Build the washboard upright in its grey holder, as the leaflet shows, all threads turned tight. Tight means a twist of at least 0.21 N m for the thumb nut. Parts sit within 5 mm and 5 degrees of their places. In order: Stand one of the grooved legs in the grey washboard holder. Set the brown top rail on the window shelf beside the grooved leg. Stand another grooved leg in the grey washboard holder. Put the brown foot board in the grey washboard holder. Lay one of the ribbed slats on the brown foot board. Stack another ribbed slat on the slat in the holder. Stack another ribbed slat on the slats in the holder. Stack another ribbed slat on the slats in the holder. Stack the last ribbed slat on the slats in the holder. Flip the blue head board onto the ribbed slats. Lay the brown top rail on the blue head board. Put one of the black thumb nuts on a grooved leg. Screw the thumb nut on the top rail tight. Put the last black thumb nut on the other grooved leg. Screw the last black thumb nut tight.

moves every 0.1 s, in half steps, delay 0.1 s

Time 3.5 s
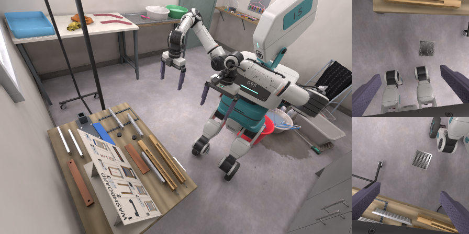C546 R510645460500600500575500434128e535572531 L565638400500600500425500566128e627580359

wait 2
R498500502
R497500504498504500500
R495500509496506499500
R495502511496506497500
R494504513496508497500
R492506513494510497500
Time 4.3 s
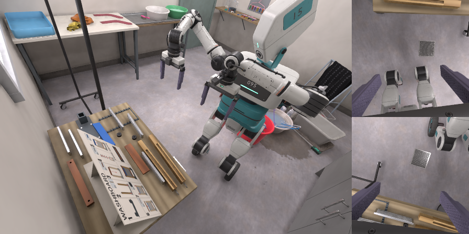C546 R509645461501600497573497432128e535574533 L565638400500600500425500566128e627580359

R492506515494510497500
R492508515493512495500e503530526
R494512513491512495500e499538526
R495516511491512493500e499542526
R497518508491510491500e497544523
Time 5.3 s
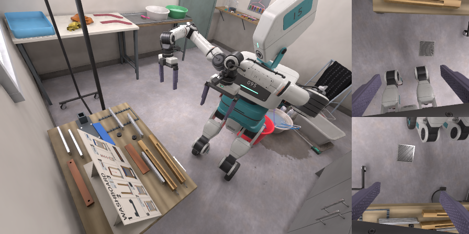C546 R507653465513597480558476422128e534595545 L565638400500600500425500566128e627580359

R511524474493500489500e477554491
R512522468495496491500e474548485
R514520464497494492500e471542480
R513516462497492494500e468536474
R513514460499492496500e470528470
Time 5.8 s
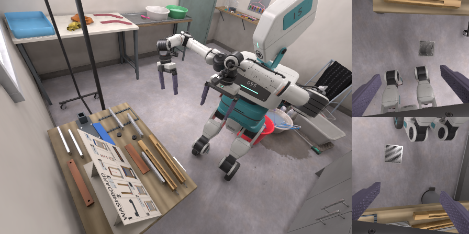C546 R510659458522594474556466425128e528609542 L565638400500600500425500566128e627580359

R513510460500490498500
R513506460502488500500
R509502463504488503500e471508459 Le502500500
R506500465507490505500e475496459
R504496465507490509500e472484457 Le502498500
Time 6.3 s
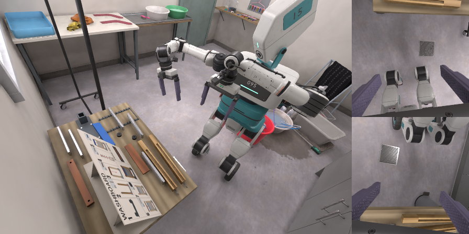C546 R513661447526594477562465430128e520615532 L565638400500600500425500566128e627580359

R502494469507490509500e479482458
R499492478509490511500e483476464
R494490483509492511500e483476464
R492488487510494513500e488476471
R491488491510496513500e493468477
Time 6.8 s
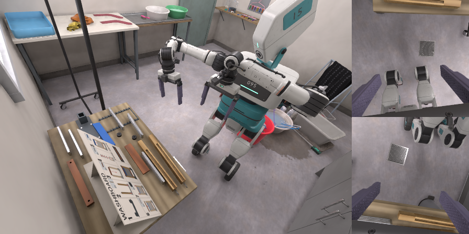C546 R513659440519597487571478434128e513609521 L565638400500600500425500566128e627580359

R487486492508496513500e495466478
R487486494508498513500e495474480
R488488498507498511500e498474482
R488488500507498511500e500472488
R488488502505500509500e501478490
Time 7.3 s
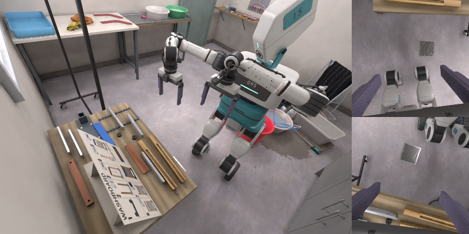C546 R510656438507600496575492435128e512602515 L565638400500600500425500566128e627580359

R490490501505500507500e501482492
R492492501503500506500
R496494501502500504500
R498498500
hold
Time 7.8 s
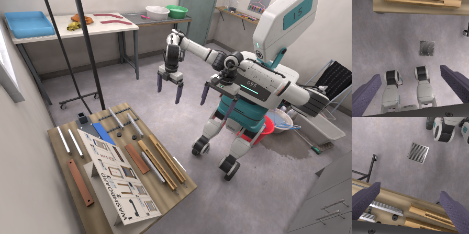C546 R508653439501600500576499435128e512597513 L565638400500600500425500566128e627580359

hold
hold
R500494500 L500494500
R500482500e500480502 L500484500e500486498
R500468500e500464502 L500470500e498470498
R500458500e500456500 L500458500e500458500
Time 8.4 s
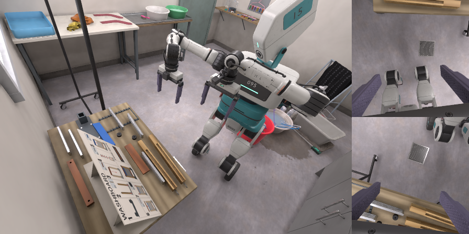C546 R507652439501600500576499435128e512596513 L565636400500600500425500566128e627579359

R500450500e500456500 L500450500e500454502
R500446500e500454500 L500446500e500454502
R500454500e500456500 L500452500e500456500
R500458500e500458500 L500456500e500456500
R500460500e500458500 L500460500e500456500
